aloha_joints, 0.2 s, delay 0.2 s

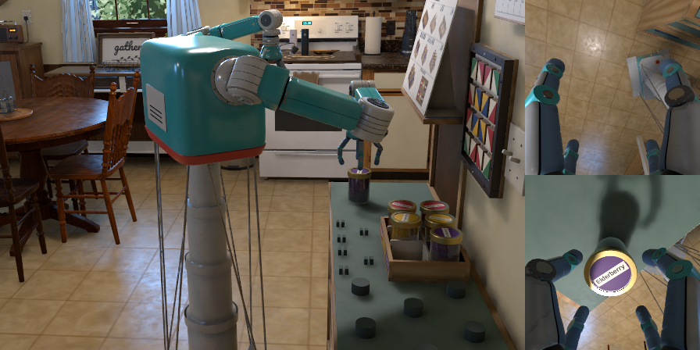R joints 61 37 -59 96 -109 95 96, 452 -143 138, -1 1 -100, -86 51 1, 89, tips 0 -51 123, 51 0 123, 0 51 123, -52 0 123. L joints 60 76 -38 116 -82 105 -5, 390 341 319, 0 0 -100, 53 -85 0, 126, tips 0 73 123, 73 0 123, 0 -73 123, -73 0 123. Torso joints 576. Base. Camera -527 -1585 687, 39 86 -32, 91 -42 -2
[1.044, 1.331, -0.671, 2.025, -1.430, 1.835, -0.082, 1.00, 0.000, 0.073, 0.123, 0.073, 0.000, 0.123, 0.000, -0.073, 0.123, -0.073, 0.000, 0.123, 1.061, 0.639, -1.037, 1.676, -1.906, 1.654, 1.680, 0.71, 0.000, -0.051, 0.123, 0.051, 0.000, 0.123, 0.000, 0.051, 0.123, -0.052, 0.000, 0.123, 0.576, 0.000, 0.000, 0.000]

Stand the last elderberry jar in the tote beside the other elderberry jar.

[1.043, 1.330, -0.671, 2.024, -1.430, 1.835, -0.083, 1.00, 0.000, 0.073, 0.123, 0.073, 0.000, 0.123, 0.000, -0.073, 0.123, -0.073, 0.000, 0.123, 1.065, 0.628, -1.045, 1.668, -1.916, 1.650, 1.677, 0.71, 0.000, -0.051, 0.123, 0.051, 0.000, 0.123, 0.000, 0.052, 0.123, -0.052, 0.000, 0.123, 0.576, 0.000, 0.000, 0.000]
